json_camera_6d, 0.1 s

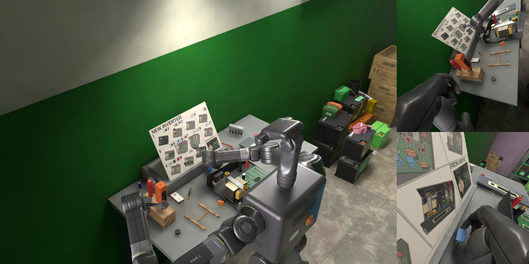R 60 201 2052, -25 64 73, 66 -44 61, 12, tips 15 28 124, 15 65 125, 7 44 66, -9 40 58, -21 40 53. L -199 340 1437, 1 82 57, -1 57 -82, 27, tips 16 -18 107, 16 -76 107, 6 -43 74, -10 -40 66, -21 -39 60. Base. Camera 1375, -1 -82 -57
{"right": {"position": [0.060, 0.201, 2.052], "rotation": [-0.709, -0.634, 0.309, 0.658, -0.436, 0.614], "gripper": 0.012, "thumb": [0.015, 0.028, 0.124], "index": [0.015, 0.065, 0.125], "middle": [0.007, 0.044, 0.066], "ring": [-0.009, 0.040, 0.058], "little": [-0.021, 0.040, 0.053]}, "left": {"position": [-0.199, 0.340, 1.437], "rotation": [1.000, -0.002, -0.019, -0.015, 0.575, -0.818], "gripper": 0.027, "thumb": [0.016, -0.018, 0.107], "index": [0.016, -0.076, 0.107], "middle": [0.006, -0.043, 0.074], "ring": [-0.010, -0.040, 0.066], "little": [-0.021, -0.039, 0.060]}, "base": [0.000, 0.000, 0.000]}

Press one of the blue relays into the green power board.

{"right": {"position": [0.060, 0.174, 2.034], "rotation": [-0.709, -0.635, 0.309, 0.658, -0.436, 0.614], "gripper": 0.000, "thumb": [0.016, 0.049, 0.117], "index": [0.018, 0.045, 0.119], "middle": [0.007, 0.044, 0.063], "ring": [-0.010, 0.041, 0.057], "little": [-0.021, 0.041, 0.051]}, "left": {"position": [-0.199, 0.340, 1.437], "rotation": [1.000, -0.001, -0.019, -0.015, 0.575, -0.818], "gripper": 0.027, "thumb": [0.016, -0.018, 0.107], "index": [0.017, -0.077, 0.107], "middle": [0.006, -0.044, 0.073], "ring": [-0.010, -0.040, 0.066], "little": [-0.021, -0.039, 0.060]}, "base": [0.000, 0.000, 0.000]}
